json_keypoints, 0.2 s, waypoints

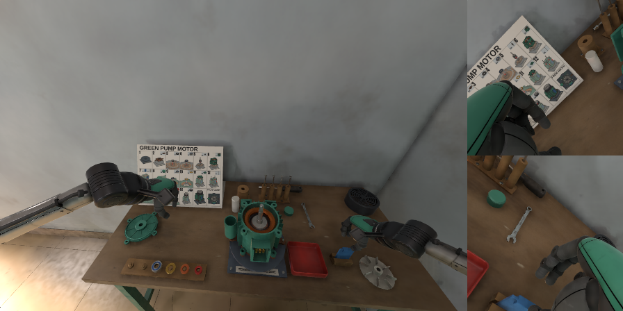R 451 -343 130, 0 -1 -100, 100 4 0, 32, tips 15 24 124, 24 70 125, 6 71 125, -10 40 66, -22 39 59. L 400 230 280, 1 -1 -100, -99 14 -1, 13, tips 15 -27 124, 15 -67 125, 7 -44 74, -10 -40 66, -21 -40 59. Base. Camera 98 10 691, 82 9 -57, 11 -99 0
{"right": {"points": [451.7, -342.7, 249.9, 425.5, -344.4, 130.0, 477.2, -342.5, 129.8], "thumb": [14.7, 23.7, 124.3], "index": [24.0, 70.5, 125.4], "middle": [6.5, 70.5, 125.2], "ring": [-9.9, 40.3, 65.9], "little": [-21.5, 39.3, 59.5]}, "left": {"points": [398.4, 230.8, 399.8, 383.0, 232.1, 279.6, 416.2, 227.4, 280.0], "thumb": [14.8, -26.8, 124.1], "index": [15.2, -67.1, 125.5], "middle": [6.6, -43.5, 74.0], "ring": [-10.0, -39.9, 66.3], "little": [-21.2, -39.6, 59.1]}, "base": [0.0, 0.0, 0.000]}

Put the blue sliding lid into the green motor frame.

{"right": {"points": [450.0, -344.9, 240.6, 423.3, -346.7, 120.7, 476.0, -344.7, 120.5], "thumb": [14.8, 22.8, 124.5], "index": [24.1, 70.8, 125.5], "middle": [6.5, 70.8, 124.9], "ring": [-9.9, 40.3, 66.0], "little": [-21.3, 39.3, 59.6]}, "left": {"points": [398.4, 230.8, 399.7, 382.9, 232.1, 279.5, 416.4, 227.3, 279.9], "thumb": [14.9, -26.7, 124.1], "index": [14.6, -67.3, 125.5], "middle": [6.6, -43.5, 74.1], "ring": [-10.0, -39.9, 66.5], "little": [-21.0, -39.6, 59.1]}, "base": [0.0, -0.1, 0.001]}
